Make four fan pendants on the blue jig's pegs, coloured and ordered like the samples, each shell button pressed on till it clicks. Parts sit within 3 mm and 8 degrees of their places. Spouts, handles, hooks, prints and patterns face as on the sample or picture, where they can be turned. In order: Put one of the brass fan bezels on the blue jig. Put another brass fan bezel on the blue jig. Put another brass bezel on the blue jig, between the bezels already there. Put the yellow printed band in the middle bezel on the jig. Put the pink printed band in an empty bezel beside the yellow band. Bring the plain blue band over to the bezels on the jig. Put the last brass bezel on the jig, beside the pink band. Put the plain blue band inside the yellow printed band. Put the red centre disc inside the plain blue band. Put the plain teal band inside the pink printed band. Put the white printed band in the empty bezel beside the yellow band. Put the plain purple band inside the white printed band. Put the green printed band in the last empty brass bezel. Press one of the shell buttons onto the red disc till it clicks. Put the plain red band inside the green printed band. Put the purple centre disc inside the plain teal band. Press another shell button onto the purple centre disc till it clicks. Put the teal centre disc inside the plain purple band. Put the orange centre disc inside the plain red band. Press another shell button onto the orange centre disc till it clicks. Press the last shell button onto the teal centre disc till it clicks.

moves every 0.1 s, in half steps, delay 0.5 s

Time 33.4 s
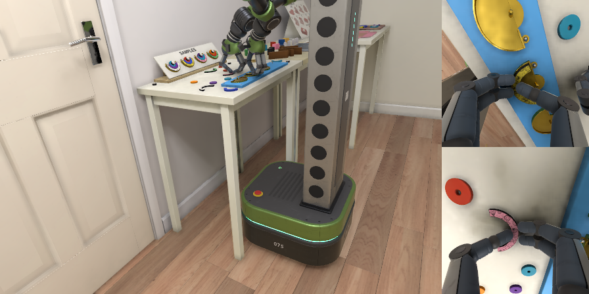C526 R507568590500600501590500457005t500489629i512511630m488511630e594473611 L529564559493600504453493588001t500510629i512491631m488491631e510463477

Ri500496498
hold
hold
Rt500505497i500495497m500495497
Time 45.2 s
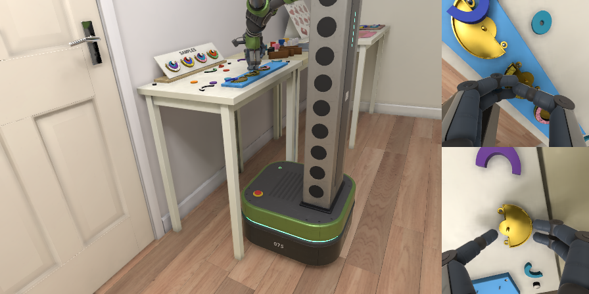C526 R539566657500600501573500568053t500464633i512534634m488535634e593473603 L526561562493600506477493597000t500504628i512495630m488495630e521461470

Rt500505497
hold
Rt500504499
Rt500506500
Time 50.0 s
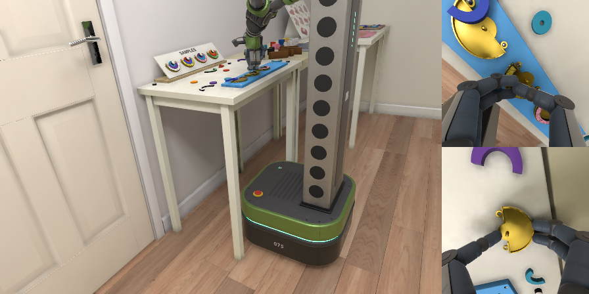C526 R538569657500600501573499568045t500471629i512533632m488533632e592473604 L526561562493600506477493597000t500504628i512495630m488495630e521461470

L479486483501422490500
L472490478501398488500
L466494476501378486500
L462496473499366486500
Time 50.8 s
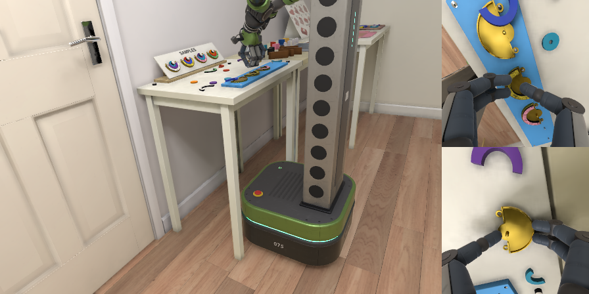C526 R538569657500600501573499568045t500471629i512533632m488533632e592473604 L523557559496600504444494582012t500515630i512486630m488486630e519460469

L462502469485358489500
L462504469483358489500
L462508471481362489500
L464512472481368489500
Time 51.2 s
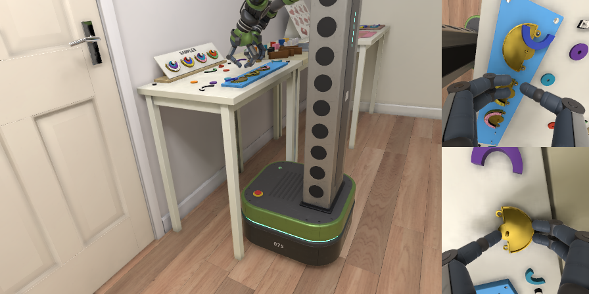C526 R538569657500600501573499568045t500471629i512533632m488533632e592473604 L517556555502600503403501524012t500515630i512486630m488486630e525462472

L468516476483386491500
L475518482485408493500
L483516487488438497500
L489514491492462499500
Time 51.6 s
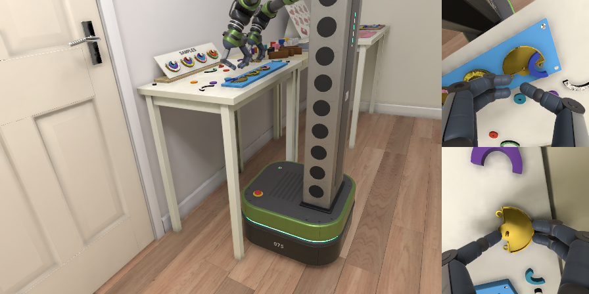C526 R539569657500600501573499568045t500471629i512533632m488533632e592473604 L511556550508600501414507450012t500515630i512486630m488486630e536466480

hold
hold
hold
hold
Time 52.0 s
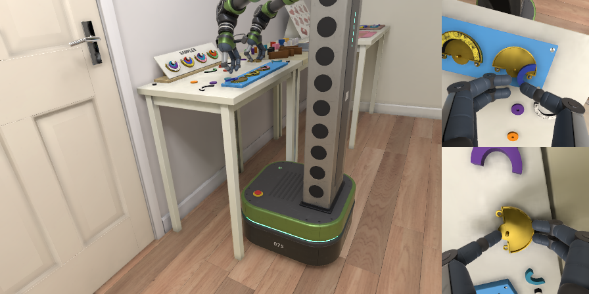C526 R538569657500600501573499568045t500471629i512533632m488533632e593473604 L506559546513599499463504407012t500515630i512486630m488486630e542470493

L502500500500496500500
L500500500498494500500
L500502500494484500500
L498502500490476501500
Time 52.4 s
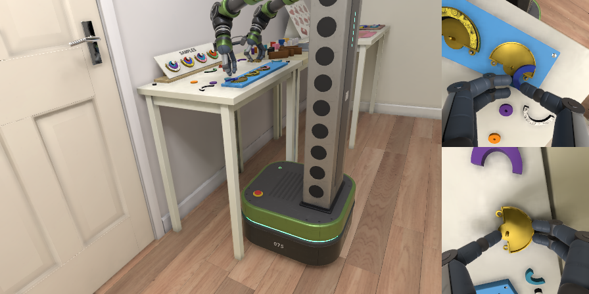C526 R538569657500600501573499568045t500471629i512533632m488533632e593473604 L504560545514599497478501402012t500515630i512486630m488486630e542471496

L498502502488470501500
L496502502488468501500
L496502502490474501500
L498502500492482499500
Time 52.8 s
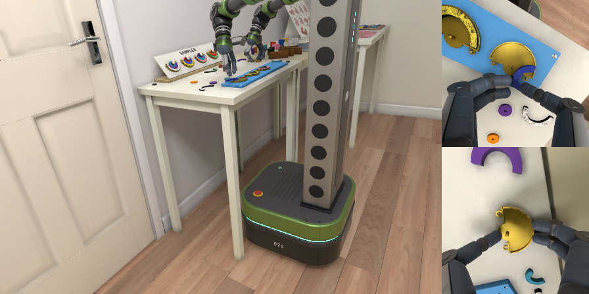C526 R538569657500600501573499568045t500471629i512533632m488533632e592473604 L504561545514599497481500402012t500515630i512486630m488486630e542471497

L500506500
L502510500
L504514498
L504516498
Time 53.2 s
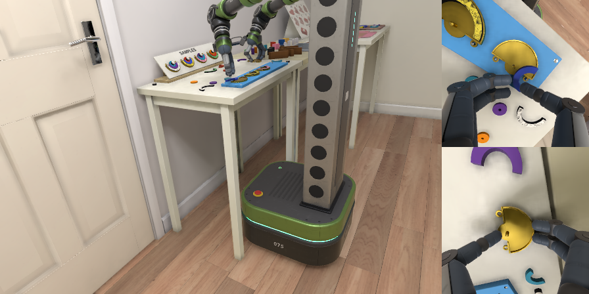C526 R538569657500600501573499568045t500471629i512533632m488533632e592473604 L504561545514599494496494400012t500515630i512486630m488486630e540472500

L504514498
L504512498
hold
hold
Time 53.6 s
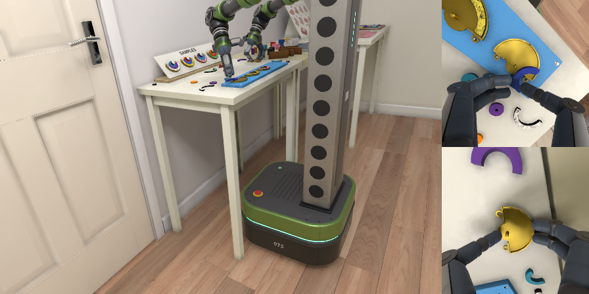C526 R538569657500600501573499568045t500471629i512533632m488533632e593473604 L503562545516598492502491400012t500515630i512486630m488486630e539472503

hold
Lt500496500i500504500m500504500
L500500500t500495500m500505500
Lt500495500i500504500
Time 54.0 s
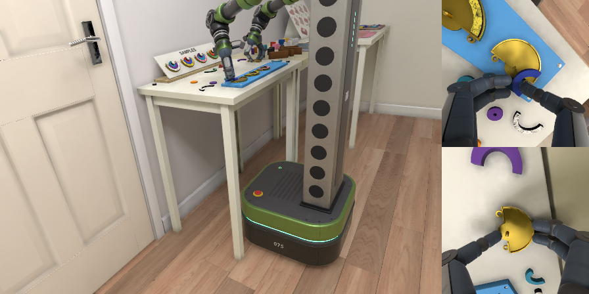C526 R538569657500600501573499568045t500471629i512533632m488533632e593473604 L504564545516598492502491400012t500515630i512486630m488486630e538472503

Lt500495500i500504500m500505500
Lt500497500i500504501m500501500
Lt500499499i500501500m500501499
Lt500497497i500502498m500503498
Li500502497
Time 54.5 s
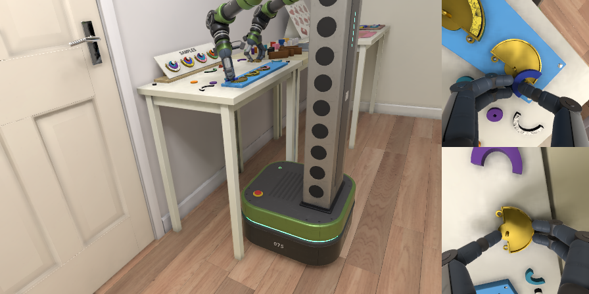C526 R538569657500600501573499568045t500471629i512533632m488533632e592473604 L504565545516598492502491400005t500512630i512489630m488490631e538472503

Lt500496498i500503498m500504498
Li500503498
hold
hold
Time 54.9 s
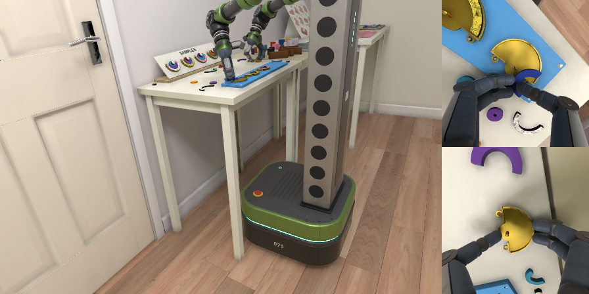C526 R538569657500600501573499568045t500471629i512533632m488533632e592473604 L504565545516598492502491400002t500510630i512490632m488490631e538472503

R502490500 L502492500t500495497i500505497m500505497
R502476500t500513494m500492499 L502482500502500502500m500506497
R502460498500496500500 L504472500504502504500t500494497
R502448496500490502500 L506466502506506504500i500506497
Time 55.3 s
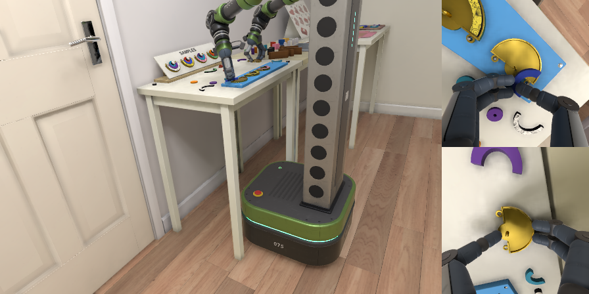C526 R538569657500600501573499568045t500471629i512533632m488533632e592473604 L504565545516598492502491400002t500509629i512490631m488491631e538472503

R505446488500472502500 L513466507506520504500t500493496m500506497
R509450481500450502500 L521468515508534503500
R512460473502422500500t500511495i500490497m500490497 L534474524510556503500t500491495i500506497m500507497
R514470467504398500500 L542480533512572505500
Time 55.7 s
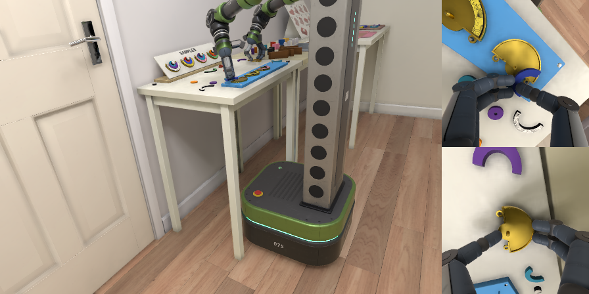C526 R539567657500600501573499568044t500472629i512533633m488533633e593473603 L504563545515599492502492400001t500509629i512491630m488491631e538472503

R515482459506380500500 L549488541512588505500t500490494i500507496m500507496
R517490455506368502500 L553494542513596507500
R519496453508362501500 L557498544513600507500
R519498451508360501500 L559500544513600509500
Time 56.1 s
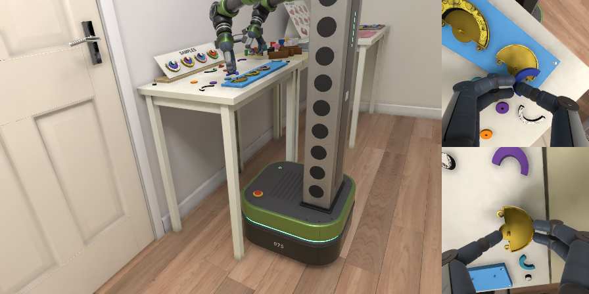C526 R539559655499600501561500579044t500473628i512534633m488534633e594473601 L506558546512599494491495401001t500510630i512491630m488491631e540471499

R519498451510360499500 L559502546511600509500
R519498451510360497500 L557504546511600511500
R519498451508360495500 L557510544509598511500
R519498453505360492500 L555514542507594514500
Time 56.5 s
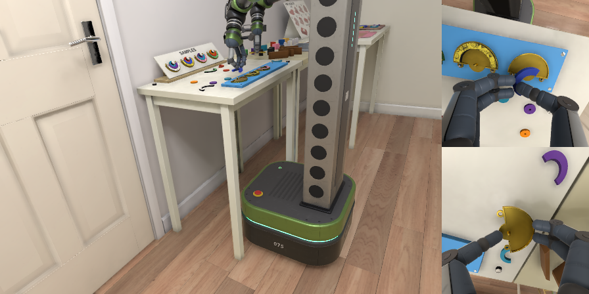C526 R541557649497600504501496600044t500473628i512534633m488534633e595473601 L513556553507600496447500415001t500510630i512491630m488492631e536470492

R519500451503360490500 L549518537505582512500
R519500453503360490500 L538520529503566510500
R519500453501360490500 L527520520503546508500
R519498453501360490500 L517516511502528504500
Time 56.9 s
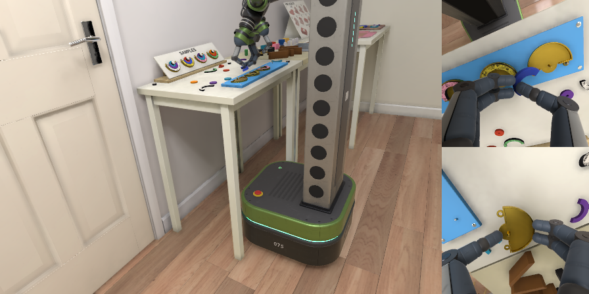C526 R544556642493600506433491573044t500473628i512534633m488534633e599473600 L521557560500600500411500455001t500510630i512491630m488492630e526470489

R519498453501360490500t500510496 L508510505
R519498453501358490500
R519498453499358492500
R519498455500358494500
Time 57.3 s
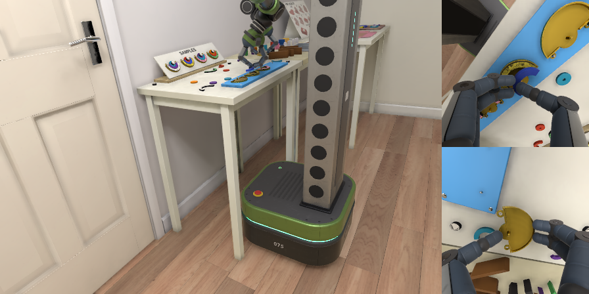C526 R547557634494600503400494507044t500473628i512534633m488534633e606472601 L528559566494600503400494496001t500510630i512491630m488492630e520470492

R519500455500360496500
R519500455500360498500
R519502453500360498500
R519504453500360500500
